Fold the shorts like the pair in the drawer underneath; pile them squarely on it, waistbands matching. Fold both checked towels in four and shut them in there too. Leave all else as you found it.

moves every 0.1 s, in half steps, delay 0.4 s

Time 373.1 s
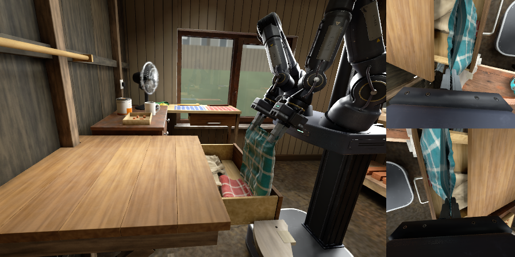C516 R565557440455589496411455492003e588442489 L569556400455589495589545508003e616429413

R513524501499500496500 L511522502502502498500
R507526503 L506524501502502498500
R502524502502500498500 L500522502501500496500
R500522500502500498500 L498520502
R494518499 L494518501
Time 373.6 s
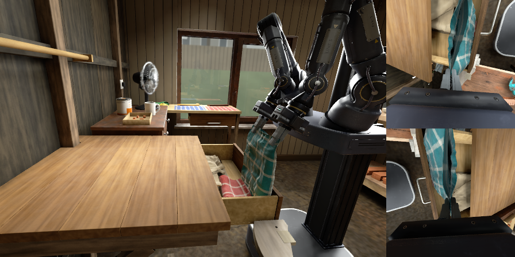C516 R568561440456590495411456492002e587444487 L571560400456590496589544508003e612431414

R486514501 L487516499
R480512500 L482514500
R475512499 L479510498
R473512498 L475510497
R473510498 L475510497
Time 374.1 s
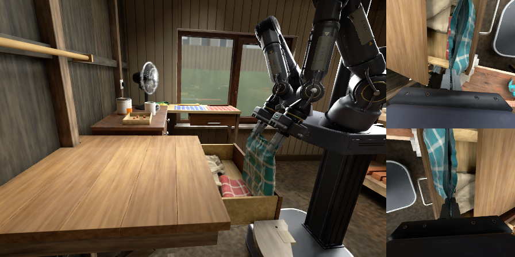C516 R567567440458591496410458492002e584448484 L569565400458591496590542508003e604436415

R475512499 L477512499
R477512499 L480514500
R479514498 L482516500
R479514498 L481516498
R482516500 L481516498
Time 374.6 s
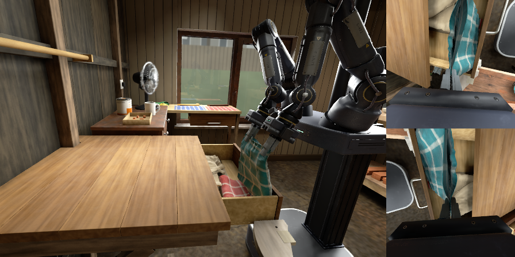C516 R559571439458591496410458492002e581452484 L562569399458591497590542508003e600439414

R482516500500500498500 L484516499
R484518499 L484516501500500498500
R482518500 L484518499
R484518499 L483518498
R484518499 L485518499
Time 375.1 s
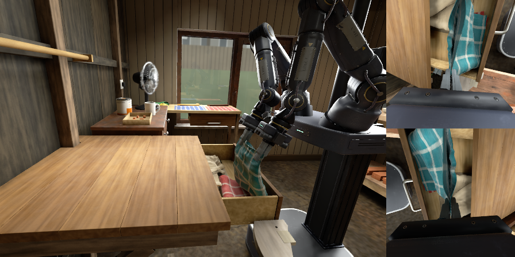C516 R554575438458591496410458492002e578456483 L557573398458591497590542508003e594444414

R484520499 L486518501
R484518499 L485520499
R485520499500500498500 L484520499
R484518499 L484520499500500498500
R484518499 L485518499
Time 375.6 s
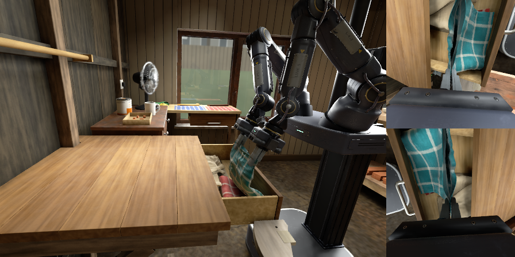C516 R549580438459591496409458492002e575460482 L553579398459591496591541508003e590449414

R485518499 L487518499
R486520501500500498500 L487520499
R486520501 L485520499502500498500
R485520499500500498500 L485520499
R487520497 L486520501
